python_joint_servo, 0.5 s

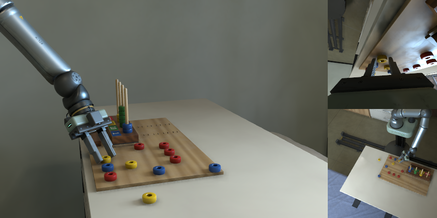R joints -80 56 -45 117 0 26 103, 439 196 27, 34 -49 -80, 82 57 0, 36. Torso joints 517. Base. Camera 352 -701 371, 26 93 -24, 96 -27 -2
arm.servo_j([-1.399, 0.980, -0.783, 2.041, 0.000, 0.458, 1.803])
arm.gripper.move(0.036)
torso.move(0.517)
base.move(0.000, 0.000, 0.000)

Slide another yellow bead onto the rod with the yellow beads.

arm.servo_j([-1.396, 0.985, -0.780, 2.039, 0.002, 0.455, 1.804])
arm.gripper.move(0.000)
